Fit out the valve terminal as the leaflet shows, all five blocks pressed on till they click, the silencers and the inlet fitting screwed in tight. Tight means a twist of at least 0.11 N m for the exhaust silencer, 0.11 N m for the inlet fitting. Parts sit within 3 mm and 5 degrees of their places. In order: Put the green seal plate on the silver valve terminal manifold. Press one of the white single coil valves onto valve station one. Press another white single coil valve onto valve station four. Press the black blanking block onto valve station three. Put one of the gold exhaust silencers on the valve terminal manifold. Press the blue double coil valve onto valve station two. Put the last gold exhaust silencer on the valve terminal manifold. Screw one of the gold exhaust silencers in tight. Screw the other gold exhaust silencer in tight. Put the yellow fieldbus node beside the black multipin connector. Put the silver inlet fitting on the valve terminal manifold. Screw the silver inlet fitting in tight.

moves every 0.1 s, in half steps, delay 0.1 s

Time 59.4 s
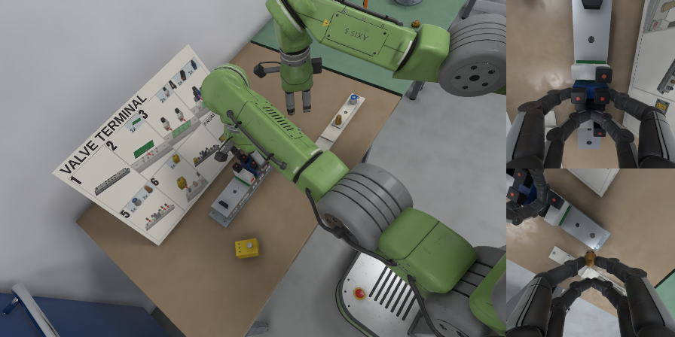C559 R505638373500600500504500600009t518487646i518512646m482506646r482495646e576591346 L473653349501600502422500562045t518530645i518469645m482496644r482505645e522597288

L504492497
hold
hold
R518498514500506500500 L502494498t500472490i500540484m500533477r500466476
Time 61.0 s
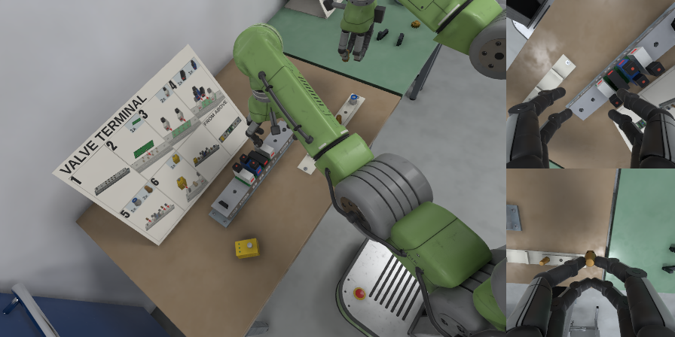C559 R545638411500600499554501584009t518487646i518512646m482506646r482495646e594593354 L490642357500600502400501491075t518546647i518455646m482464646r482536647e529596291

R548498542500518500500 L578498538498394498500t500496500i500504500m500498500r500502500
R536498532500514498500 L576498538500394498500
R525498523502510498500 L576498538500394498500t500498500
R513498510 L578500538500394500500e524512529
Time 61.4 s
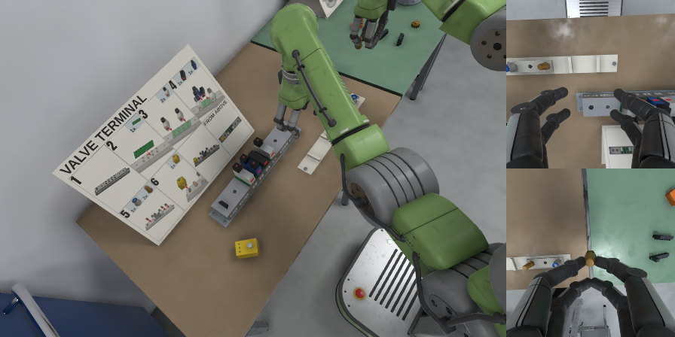C559 R555637420500600499565501576009t518487646i518512646m482506646r482495646e596593357 L506642366500600500434500425066t518541646i518459646m482460646r482540647e534601296

L575500536500396500500e526502527
L571502533500402498500
L562508528500414498500
L549520522500432500500
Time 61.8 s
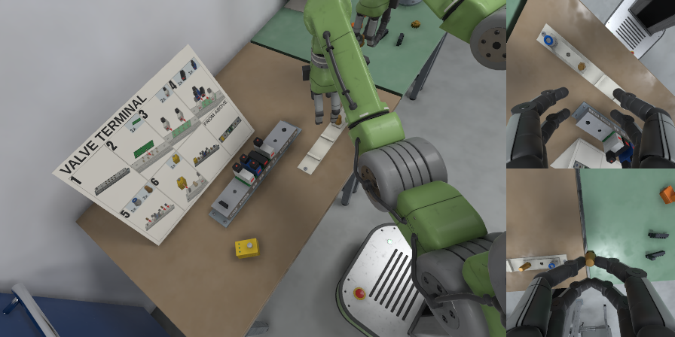C559 R557637422500600500566500575009t518487646i518512646m482506646r482495646e596593358 L521643374500600499500499400065t518540646i518459646m482460646r482540647e539602302

L536530515500450500500
L519532508502472500500
L506526501
L501518496
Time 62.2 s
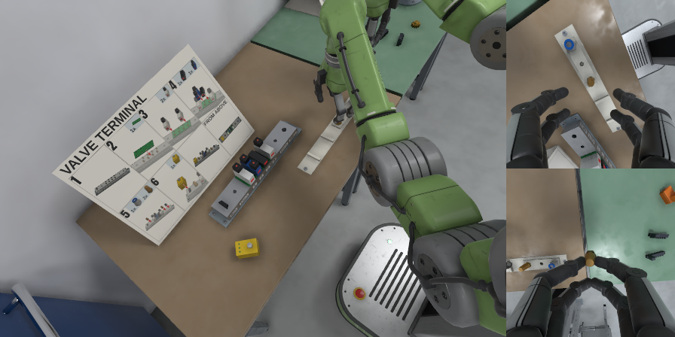C559 R557638422501600500566500575009t518487646i518512646m482506646r482495646e596593358 L529649378500600499538499407065t518540646i518459646m482460646r482540647e542607305

R501498496 L499508496
hold
L500500498
hold
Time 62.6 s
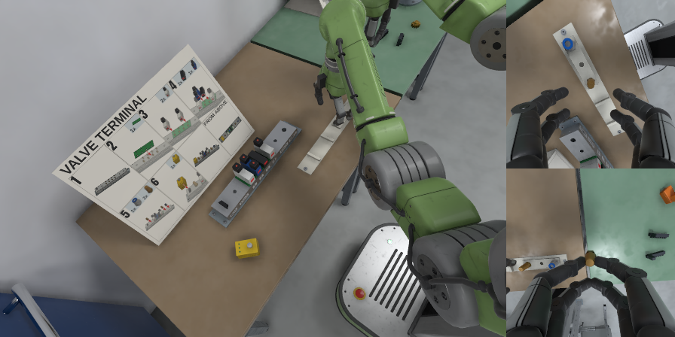C559 R557637422501600500566500575009t518487646i518512646m482506646r482495646e596593358 L529651378500600500537500407065t518540646i518459646m482460646r482540647e542609305

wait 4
R499498496 L499498496
hold
hold
hold
Lt500494500i500506500m500506500r500494500
Lt500489500i500511500m500511500r500489500
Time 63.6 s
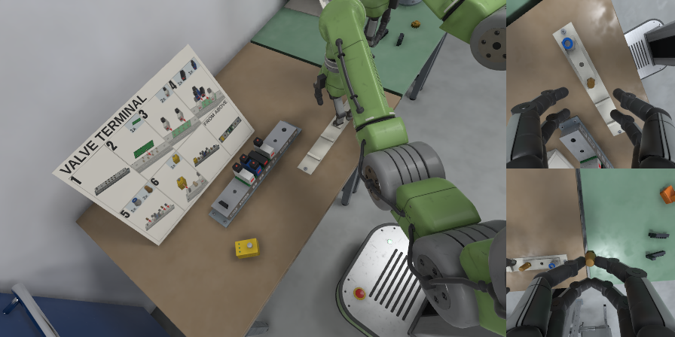C559 R557638422501600500566500575009t518487646i518512646m482506646r482495646e596593358 L529651378500600500537500407065t518540646i518459646m482460646r482540647e542609305

Rt500511495i500486494 Lt500488500i500512500m500512500r500488500
Lt500488500i500512500m500512500r500488500
Lt500493500m500507500r500493500
Lt500491498i500514497m500514497r500486496
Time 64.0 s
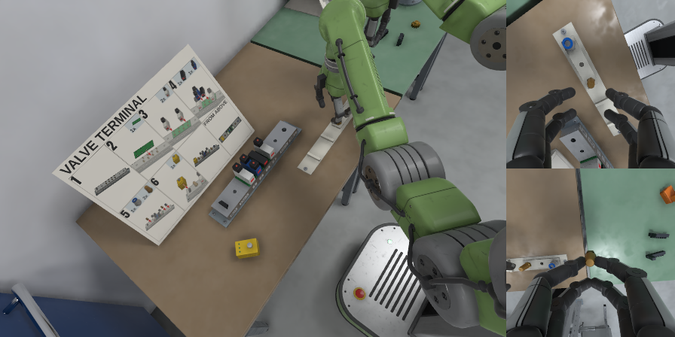C559 R557638422501600500566500575009t518487646i518512646m482506646r482495646e596593358 L529651378500600500537500407040t518527647i518471646m482472647r482528647e542609305

Lt500499500i500501500m500502500r500498500
Lt500498500i500502500m500503500r500497500
Lt500487496i500518494m500518494r500482494
Lt500499501i500500501m500500501r500500501
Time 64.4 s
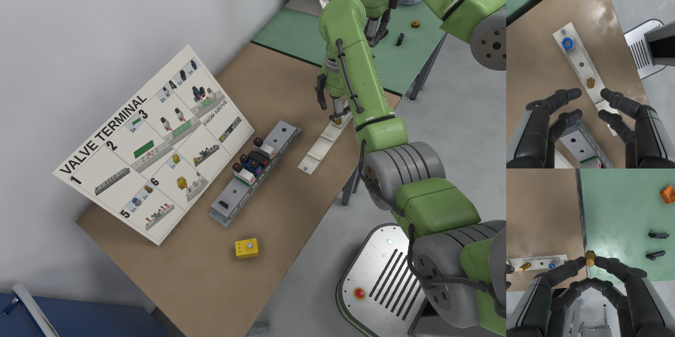C559 R557638422501600500566500575009t518487646i518512646m482506646r482495646e596593358 L529651378500600500537500407028t518522646i518478646m482479646r482521646e542609305

Li500497501
Li500491503
hold
Lt500501500r500502500
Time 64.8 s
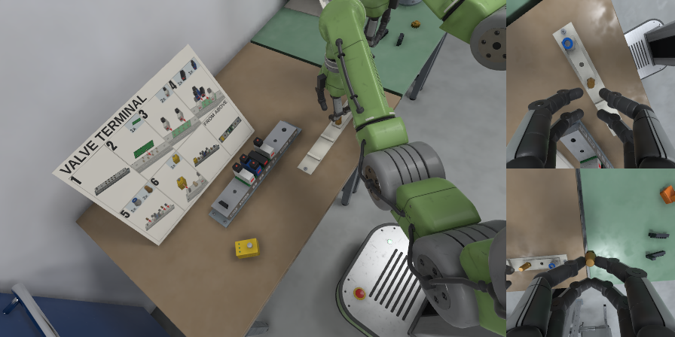C559 R557638422501600500566500575009t518487646i518512646m482506646r482495646e596593358 L529651378500600500537500407024t518520647i518480646m482481647r482519647e542609305

hold
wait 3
L499512496
Re497516506 L499534494e500506498
L499548494
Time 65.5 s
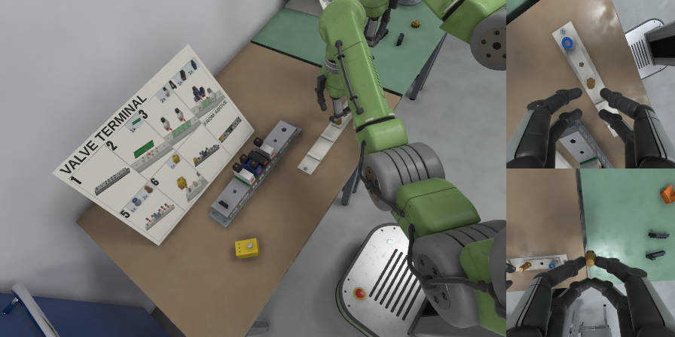C559 R557637422501600500566500575009t518487646i518512646m482506646r482495646e596593358 L529653378500600500537499407026t518521647i518479646m482480647r482521647e542609304

L499546496
L501536496
R499498496 L501520496
L501508496
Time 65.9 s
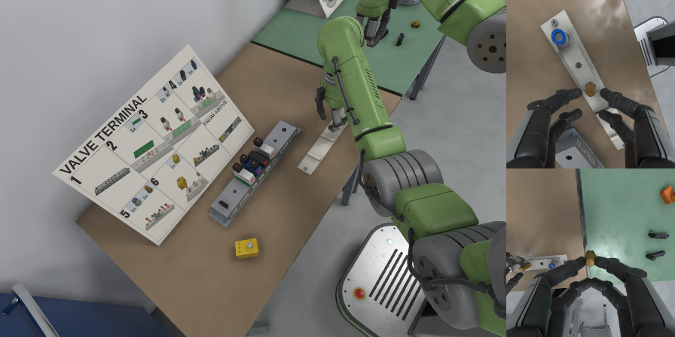C559 R557637422501600500566500575009t518487646i518512646m482506646r482495646e596595358 L528661377500600499537499407026t518521647i518479646m482480647r482521647e542612303

hold
L500500498
hold
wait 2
Lt500494500i500504501m500506500r500495500
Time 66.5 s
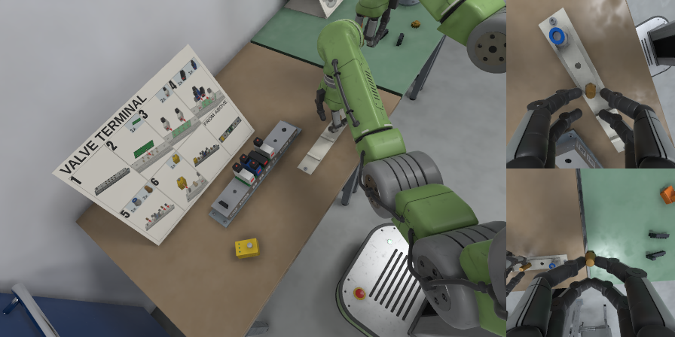C559 R557638422501600500566500575009t518487646i518512646m482506646r482495646e596595358 L528662377500600500537500407026t518521647i518479646m482480647r482521647e542613303

hold
Lt500494500i500505500r500495500
Lt500494500i500506500m500506500r500495500
Lt500494500i500506500m500506500r500495500
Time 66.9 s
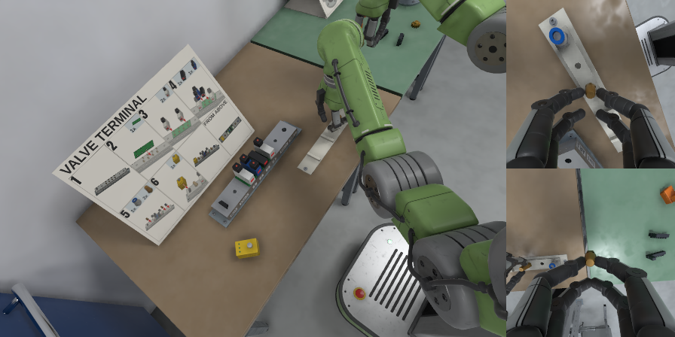C559 R557637422501600500566500575009t518487646i518512646m482506646r482495646e596595358 L528662377500600500537500407015t518515647i518484647m482485647r482516647e542613303

Lt500497500i500502500m500506500r500495500
Lt500500499i500500499m500506500r500495500
Lm500506500r500495500
Lr500495500
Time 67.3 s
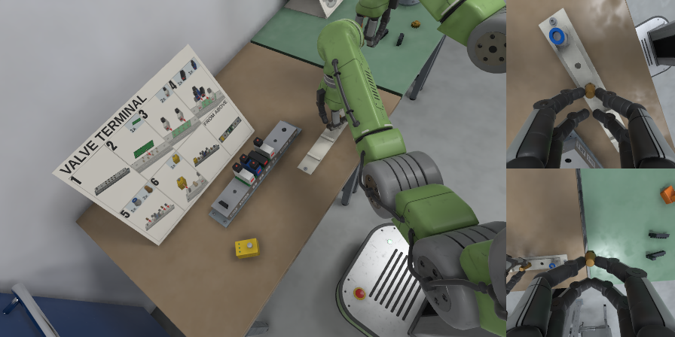C559 R557637422501600500566500575009t518487646i518512646m482506646r482495646e596595358 L528662377500600500537500407013t518513647i518484647m482491647r482511647e542613303

Lr500494500
Lt500496499i500505499m500505498r500496498
Lt500492497i500512496m500511494r500490495
Lt500488495i500517493m500517490r500485491
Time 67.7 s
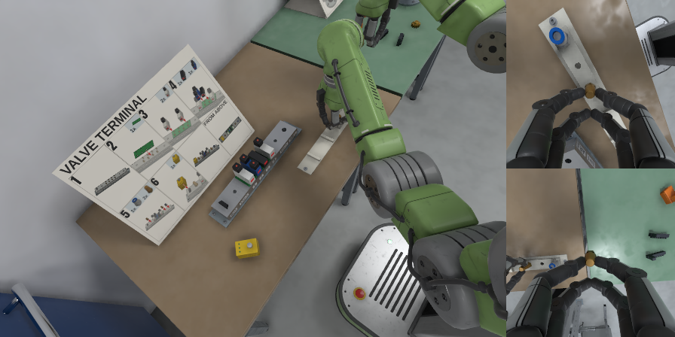C559 R557637422501600500566500575009t518487646i518512646m482506646r482495646e596595358 L528662377500600500537500407012t518513647i518485647m482494647r482507647e542613303

Li500517493
Lt500488495i500517493m500516492r500485492
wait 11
L501492496
L501480496
L500464498
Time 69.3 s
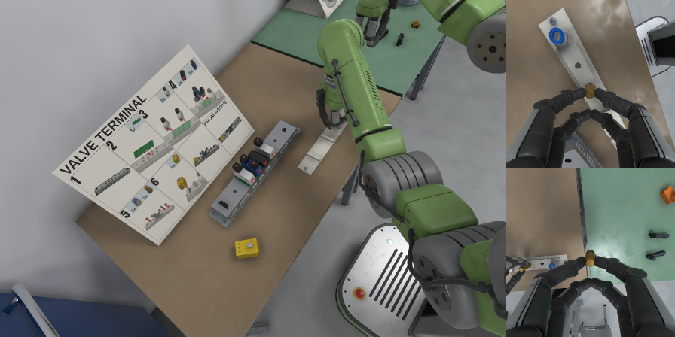C559 R557637422501600500566500575009t518487646i518512646m482506646r482495646e596595358 L528662377500600500537500407010t518512646i518486646m482496646r482507646e542613302

L500448498
R493500491500496502500 L497434496500498500500
R477502479500488502500 L493424491500496500500
R456506459500478500500 L475424479500490500500
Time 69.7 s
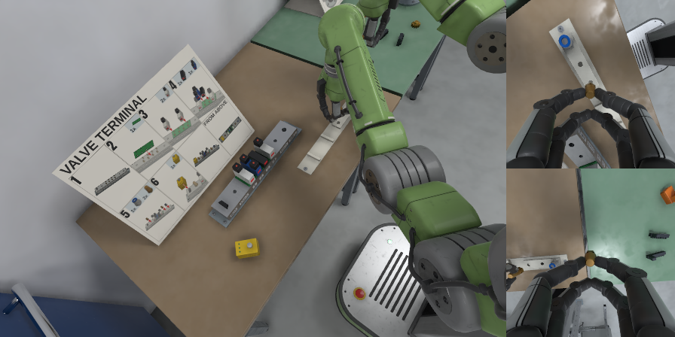C559 R556638421500600500566500575009t518487646i518512646m482506646r482495646e596595358 L528652377500600500538500407010t518512646i518486646m482496646r482507646e542609303

R436510444500468500500 L450436460500480500500
R420512430500460500500 L426458443500472500500
R409516421500454500500 L408478431498466500500
R404518418500452500500 L399492424498462500500
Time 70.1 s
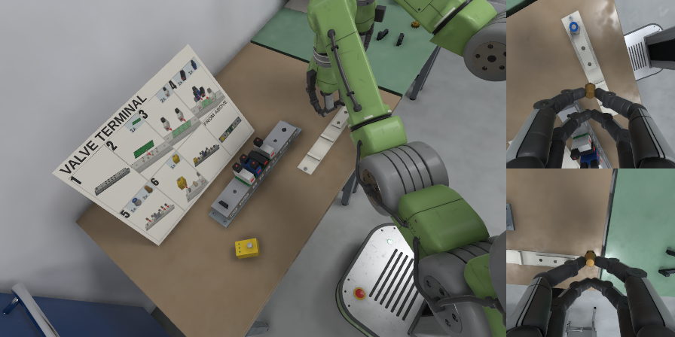C559 R544640412500600500549500587009t518487646i518512646m482506646r482495646e593596355 L520640371500600501549501413010t518512646i518486646m482496646r482507646e538604300

R404518418500452502500 L397498421498460500500
R405516420500452502500 L395500421498458500500
R405516420500452502500 L395500421498458500500
R404516418498450502500e450488488 L395500421498460500500
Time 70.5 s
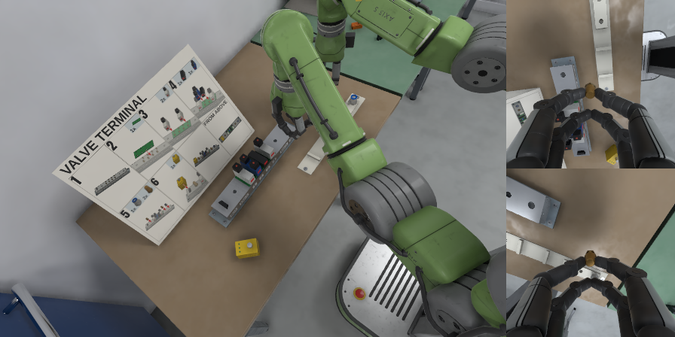C559 R525644395501600500517500599009t518487646i518512646m482506646r482495646e586597351 L499638356500600501570500429010t518512646i518486646m482496646r482507646e532604291

R404516418498452502500e448476487 L395500419498460502500
R409516421500454502500e446476487 L397500419498458502500
R418516428500458502500 L397502421500458502500
R432514440499464504500 L404510428500462500500
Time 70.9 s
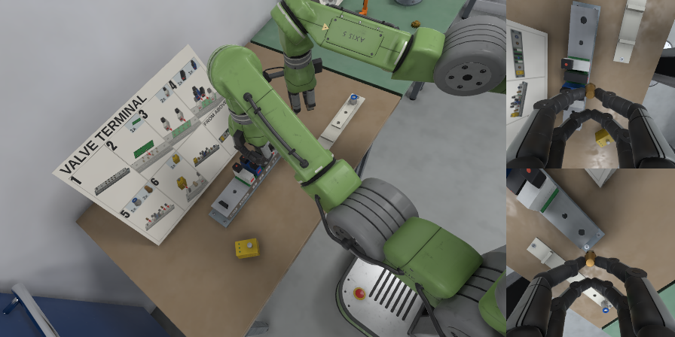C559 R505648379502600500483500598009t518487646i518512646m482506646r482495646e575594348 L477639340500600500588500452010t518512646i518486646m482496646r482507646e525604285

R443512453499470504500e460488491 L415524435500468500500
R461512467500478502500 L439538452498476502500
R477514479500488502500 L466548472498486502500
R491512491500494502500 L489548489498494502500
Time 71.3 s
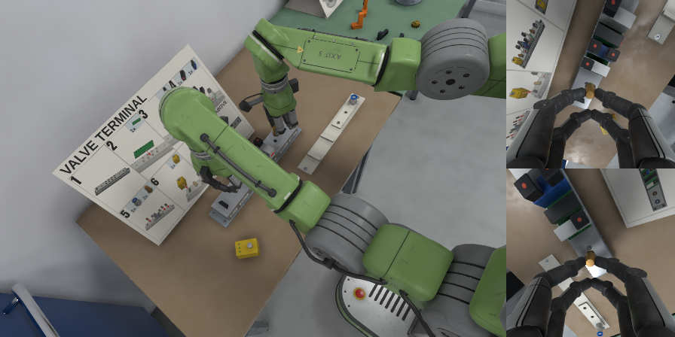C559 R494651369501600500463500593009t518487646i518512646m482506646r482495646e567591346 L461642327501600501596499472010t518512646i518486646m482496646r482507646e516608282

R497510496 L502540498500498502500
L504524501
L504512499
R504500501 L502504500
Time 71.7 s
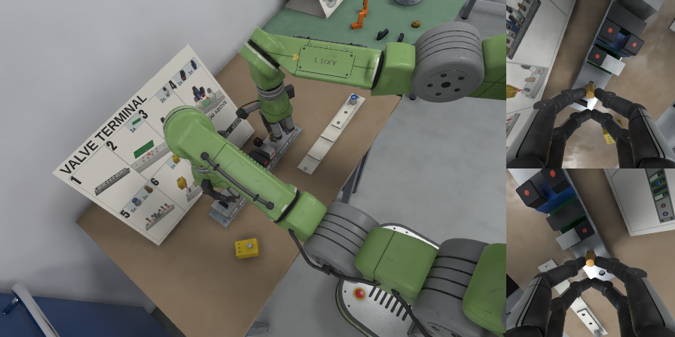C559 R491653367501600500459500591009t518487646i518512646m482506646r482495646e565592346 L458652325500600500597500477010t518512646i518486646m482496646r482507646e516614281

hold
hold
hold
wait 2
R504498501 L504498501
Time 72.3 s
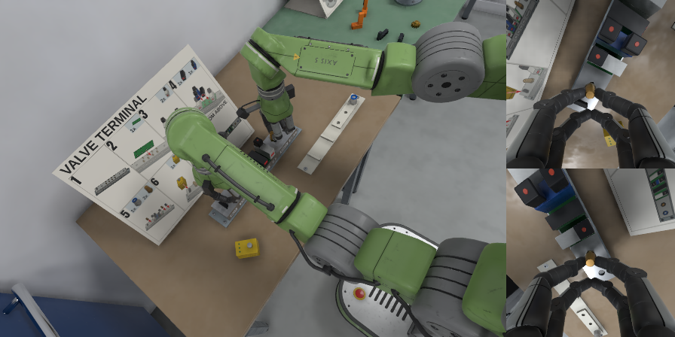C559 R491653367500600500459500591009t518487646i518512646m482506646r482495646e566592346 L458653325500600500597500477010t518512646i518486646m482496646r482507646e516615281

hold
R504498501 L504498501
hold
hold
R504500501498500498500 L504504499498500502500
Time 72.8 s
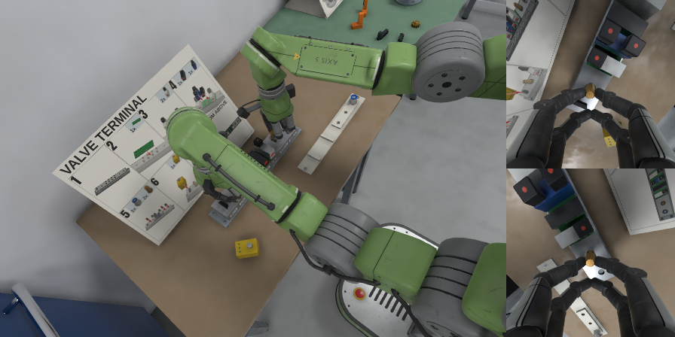C559 R492653368500600500459500591009t518487646i518512646m482506646r482495646e566592346 L458653326500600500597500477010t518512646i518486646m482496646r482507646e517615281

R504504501497500494500e487488506 L506510501495502505500
R504506501497500494500e485486506 L506510501
R504506501499500496500e487488506 L504508499
R502506502500500498500 L502508500
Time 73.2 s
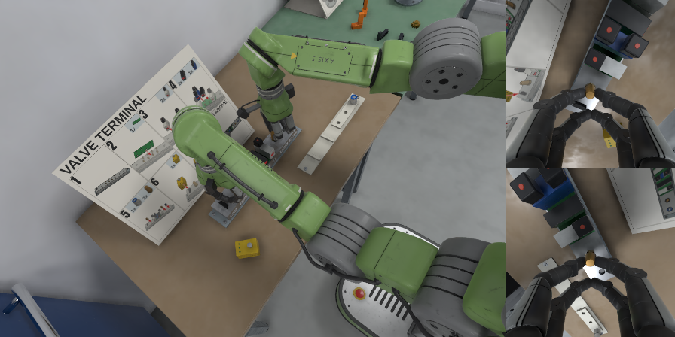C559 R492654368503600499459502591009t518487646i518512646m482506646r482495646e564591346 L458655326498600498597502476010t518512646i518486646m482496646r482507646e518616281

R502506500
R502506500 L502500500
R502504500 L504500499
hold
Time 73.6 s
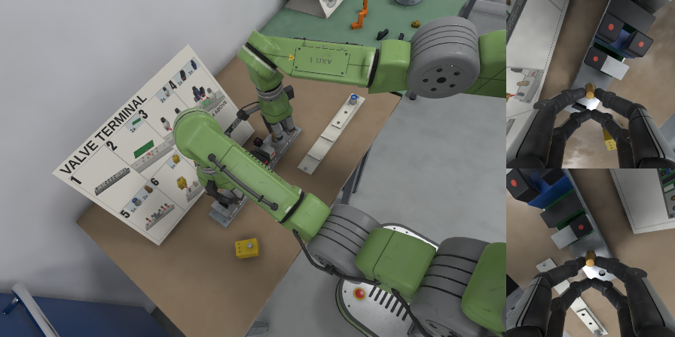C559 R492656368504600499459503591009t518487646i518513646m482506646r482495646e563590347 L458656325498600498597502476010t518512646i518486646m482496646r482507646e518616281

R504500499
hold
hold
R504500497500514500500 L502500500500512500500
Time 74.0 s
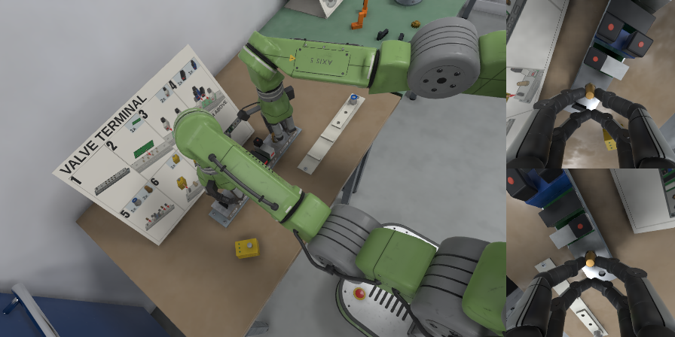C559 R492656368504600499459503591009t518487646i518513646m482506646r482495646e564591347 L458656326498600498597502476010t518511646i518486646m482496646r482507646e518616281

R503500496500532500500 L498500502500530500500
R505500489500566500500 L494500503500560500500
R504500483500596500500 L491500505500586500500
R502498482500612500500 L491500509500600500500
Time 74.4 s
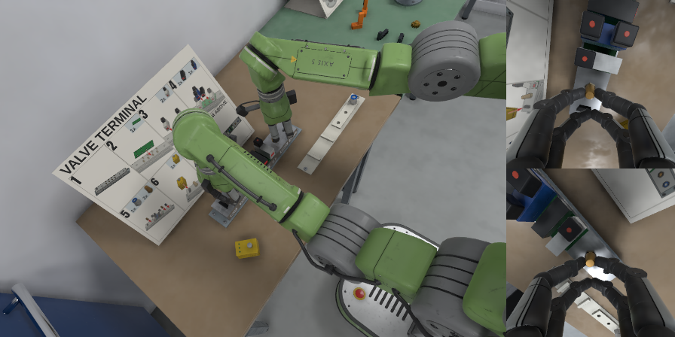C559 R492656367504600498490503600009t518487646i518513646m482506646r482495646e564592346 L457656326497600499586502449009t518511646i518486646m482496646r482507646e517616281

R498498484500608500500 L491500511500604500500
R499496490500570500500 L494500513500604502500
R501494496500530500500 L496498513500598502500
R502494500 L499496510500564500500
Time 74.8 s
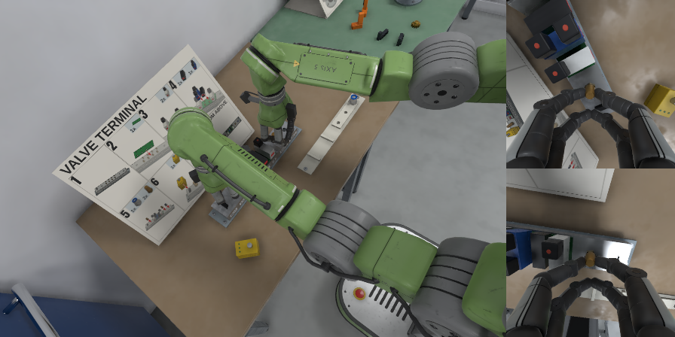C559 R492656364502600496549502587009t518487646i518513646m482506646r482495646e565597345 L455656328497600501531502405009t519511646i518486646m482496646r482507646e516613282

L503492504500526500500
hold
hold
hold
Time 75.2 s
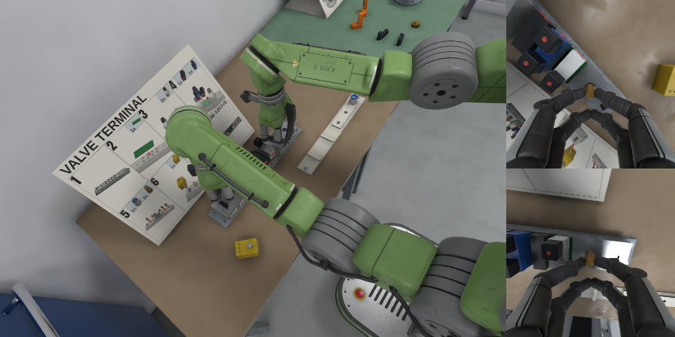C559 R492656364502600496550503586009t518487646i518513646m482506646r482495646e565597345 L455656329498600501512502401009t519511646i518486647m482496646r482507646e516612282

R502496502500498502500t500505498i500492497m500492497r500508497 L504496499500498500500t500495498i500509497m500508497r500492497
R502496502500496502500t500500499i500499500m500499500r500501500 L504496499500496500500t500499500i500501500m500501500r500499500
Rt500499500i500501500m500501500r500499500 Lt500501500i500499500m500499500r500501500
R502494500t500499500i500502500m500502500r500499500 L504494499t500501500i500498500m500499500r500502500
R502480500500504500500t500498500i500502499m500502499r500498499 L504478499500504500500t500502499i500498499m500498499r500502499
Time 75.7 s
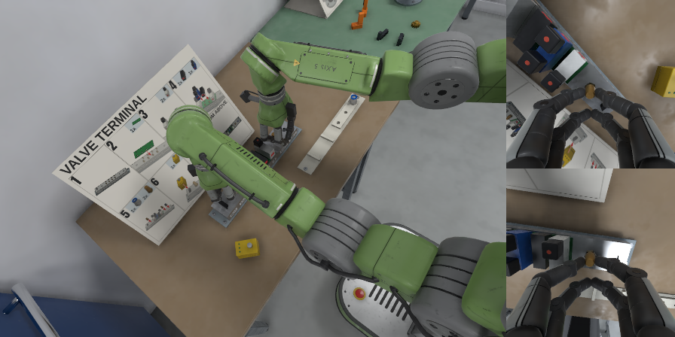C559 R492656364502600496549503587012t518486646i518513646m482507646r482494646e565596345 L455655329497600501514502401012t519513647i518485647m482495647r482508647e516612282

R502464502500512500500t500498500i500503500m500502500r500497500 L506462499500512500500t500503499i500497499m500498499r500502499
R497462510502540500500t500496500i500504500m500508500r500491500 L512460496498540500500t500505500i500496500m500490500r500508500
R492472517504568499500t500498500i500502500m500508500r500490500 L521472493498568498500t500503500i500498500m500489500
R486486520504588499500i500501500m500507500r500492500 L527486490496588497500i500500501r500507501
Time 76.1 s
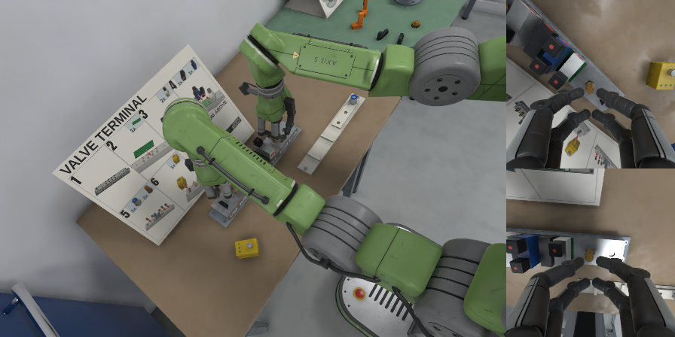C559 R491651364501600496554503584017t518483646i518516646m482509646r482492646e565594346 L455650329497600502507502400017t519515646i518482646m482493646r482510646e516609282

R485496522506594499500 L527498490496594497500i500501500m500495500
R488510520504586499500i500500501m500502501r500498501 L525510493498586498500
R492520517504570501500 L522522495500570498500
R497530510502542502500 L514530496500544498500e507504495
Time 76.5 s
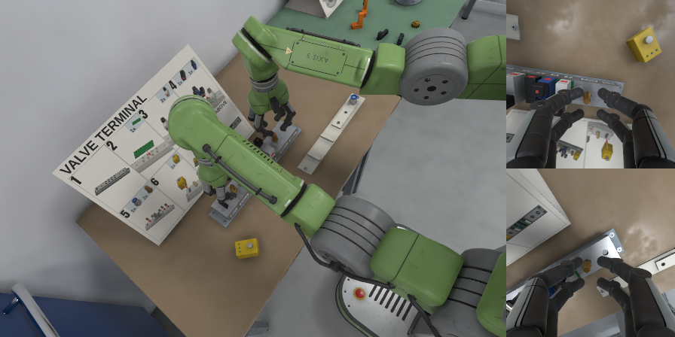C559 R488649369500600499595500531020t518482646i518518646m482517646r482482646e561596348 L461649327500600500443500418020t519518646i518482647m482482646r482518647e519607280

R499532504502518502500 L508532499e508504497
R500524500500506500500 L504522499500504500500e504506499
R502512500 L502512500
R504504499
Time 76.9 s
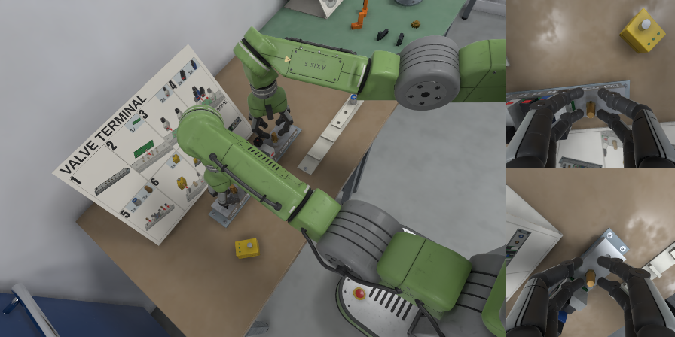C559 R487655371500600500599500512020t518482646i518518647m482518647r482482647e561600348 L462655327501600500428501431020t519518646i518482647m482482646r482518647e521608279

hold
hold
hold
Rt500505500i500494500m500494500r500506500 Lt500496500i500505500m500504500r500495500
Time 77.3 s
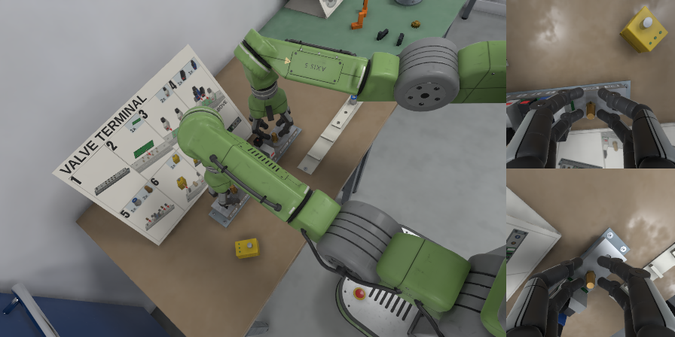C559 R487656371500600500599500512020t518482646i518518647m482518647r482482647e561600348 L462656327501600500428501431020t519518646i518482647m482482646r482518647e521608279

hold
Ri500494500m500494500r500506500 Lt500496500i500505500r500495500
Rt500505500i500494499m500494499r500501499 Lt500496500i500505500m500504500r500499500
Ri500494499m500499499r500500499 Lt500496501i500505500m500504501
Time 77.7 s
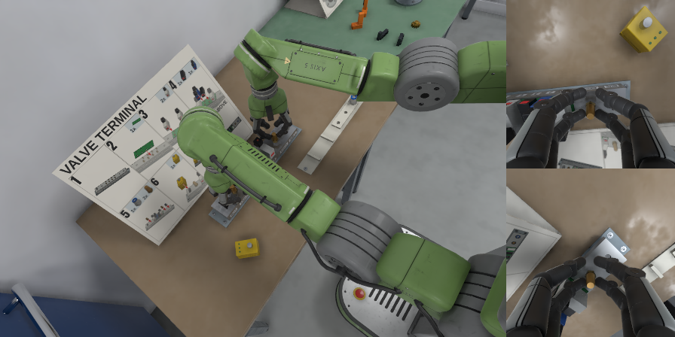C559 R487656371500600500599500512009t518487646i518512647m482514647r482486647e561600348 L462656327501600500428501431011t519513646i518487647m482485646r482514647e521608279

Rt500504500i500494500 Lt500496500i500505500m500499500
Rt500505500i500495500 Lt500495500i500505500m500499500
Lt500495500i500505500
Rt500505500 Lt500495500i500504500
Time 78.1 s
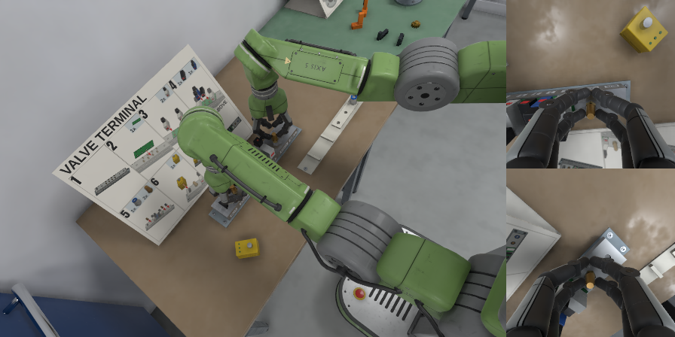C559 R487656371500600500599500512000t518492647i518506647m482514647r482484647e561600348 L462656327501600500428501431000t519508646i518492647m482485647r482515647e521608279

Rt500507496i500487494m500487495r500513495 Lt500493496i500512494m500513495r500486494
R506498499500526500500t500502498i500494497m500494498r500506498 L499500496500528500500t500490493i500518490m500520491r500480491
R514498498500572500500 L493500493500574500500t500497497i500507496m500508497r500491497
R520498495500610500500 L489498491500610502500t500499500i500503499m500504499r500495499
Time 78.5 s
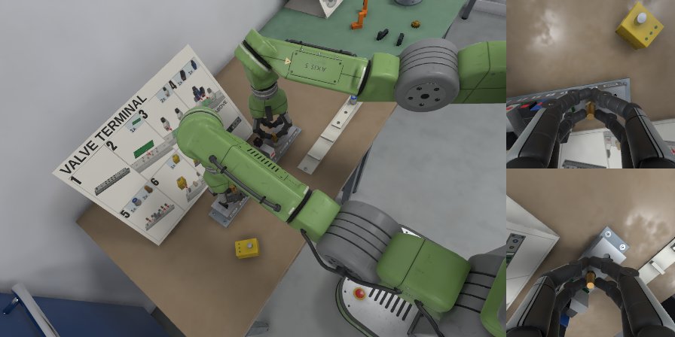C559 R488656371500600500600500500000t518492646i518505646m482513646r482486646e561600348 L462656326501600500420501441000t519506645i518495646m482487646r482513646e521608279

R519498493500624500500 L485498494500624502500t500500499i500502499
R519498489500626500500 L484498498500626500500t500499499
R514500486500626500500t500502499i500496498 L484498504500626500500i500502498
R512500484500626500500 L485498508500626500500
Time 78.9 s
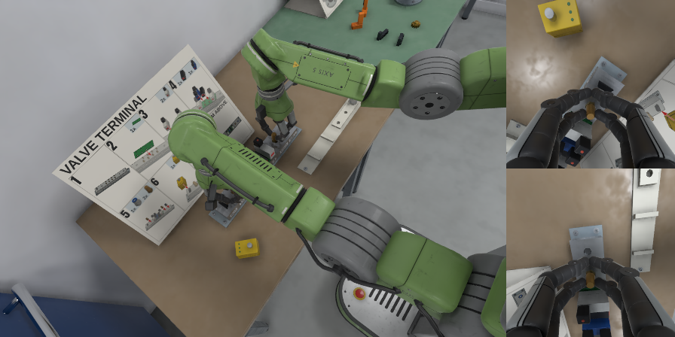C559 R491656369500600500565500424000t518492646i518505646m482513646r482486646e564605347 L458656326501600500403501522000t519508646i518494646m482487647r482514647e519604279

R508500483500626500500 L487500512500626502500
R504500481500626500500 L490498513500626502500
R499498480498626498500 L494498517500626500500i500503499r500495498
R498498486498598500500 L498500514500598500500t500498500
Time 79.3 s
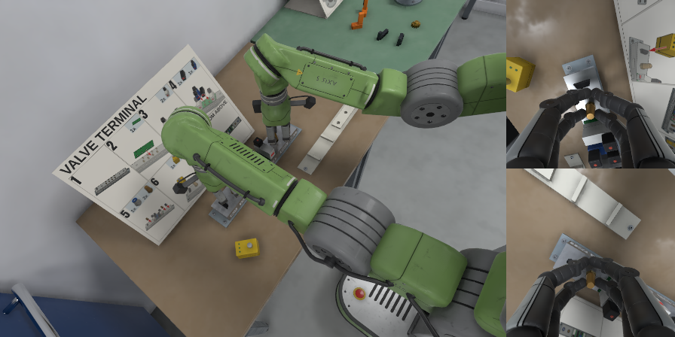C559 R492656366500600501493501400000t518492646i518505646m482513646r482486646e565610345 L455656328500600500446501584000t519507645i518494645m482487647r482513647e517599281

R501500492500552500500 L501500508502552500500
Lm500505498
R504498499
hold
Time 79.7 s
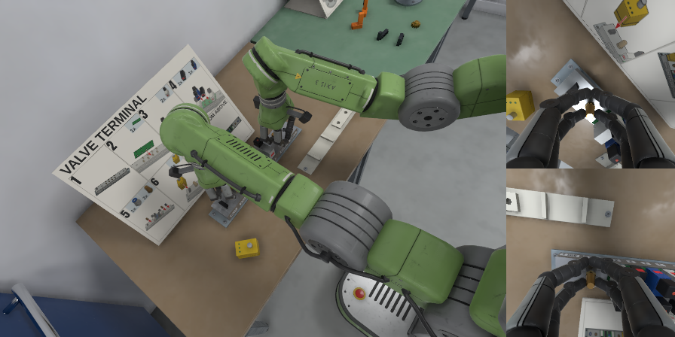C559 R492656364500600500450501414000t518492646i518505646m482513646r482486646e564612345 L455656330501600500489500599000t519507646i518494646m482487646r482513646e516597282

Rt500501499i500498499r500504499 L504498499500498502500t500499499i500502499r500496498
R504498501500496500500t500497499i500503499m500498499r500502499 L504498499500496502500t500503500i500498500m500502499r500498499
R505498505500470500500t500493500i500509500m500501500r500499500 L503498496500470500500t500507501i500493501m500499500r500501500
R506500511500426500500t500493501i500511501m500502500 L507498489500424500500t500508501i500491501m500498500r500502500e501508496
R506500515500390500500m500502500r500499500e501490504 L510498485500390500500e507514491
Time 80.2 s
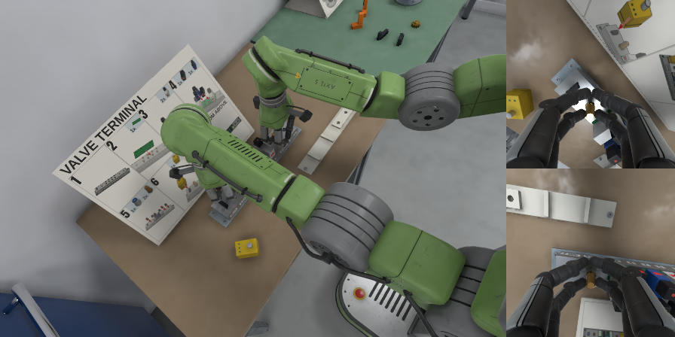C559 R492656364500600500457500410003t518489646i518507645m482514647r482486646e564611345 L455656329500600500481500598002t519510646i518492646m482486646r482514646e516598282

R504498518500378500500i500504500r500499500 L514498484500378500500m500499500
R500498518500376500500i500501500 L516500486500376500500
R494496517500376500500 L519498489498376500500
R490498515500374500500 L520498495498376500500
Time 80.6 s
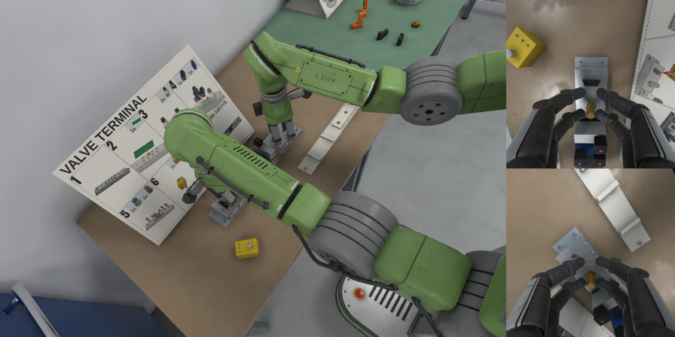C559 R492656368500600500535500406015t518484647i518515646m482516647r482484646e565609346 L457656326500600500415500553015t519516647i518485647m482484646r482516646e518602280

R487498512500374500500 L520498499500376498500
R487498508500376502500 L521498503500376500500
R484498504500376502500 L521500505500376500500
R488498504500402502500 L517500506500402500500
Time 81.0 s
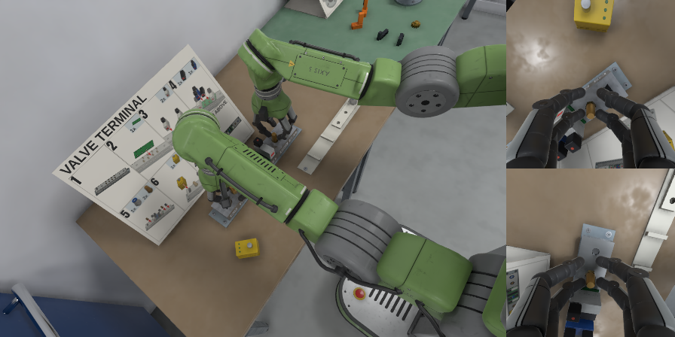C559 R489656370501600500595499468015t518484647i518515647m482516647r482484646e562604348 L460656326500600500405500469015t519516647i518484647m482484646r482516646e521607279

R496498501500448500500e494476503 L509498505500448498500e499510504
hold
L502498500500498500500
hold
